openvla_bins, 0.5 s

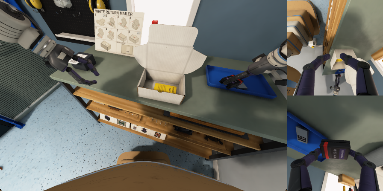R 435 -75 459, -2 29 96, -95 30 -12, 72, tips 0 -46 146, 0 43 147. L -206 -77 403, 51 41 75, -1 -87 49, 25, tips 0 21 146, 0 -20 146. Base. Head 0 52. Camera 434, 0 -62 -79

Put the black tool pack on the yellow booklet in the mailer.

42 130 110 128 85 73 117 128 128 128 128 128 128 128 128 128 128 128 128 51 128 128 128 128 128 128 128 128 128 128 128
